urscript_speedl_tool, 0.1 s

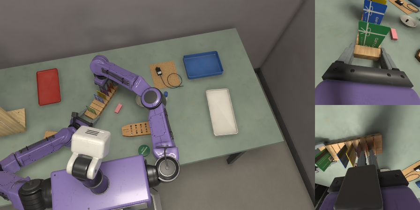R -247 1351 723, 0 100 0, 47 0 88, 13. L -324 1414 579, 41 50 76, 88 0 -47, 70. Base. Camera 1438, 2 91 41, 100 -2 0

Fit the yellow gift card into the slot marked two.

speedl(in_tool([0.009, 0.003, -0.061, 0.00, 0.00, 0.00]), a=5) # right
rq_move(220) # right
speedl(in_tool([0.000, 0.000, 0.000, 0.00, 0.00, 0.00]), a=5) # left
rq_move(98) # left
set_base([0.000, 0.000, 0.00])
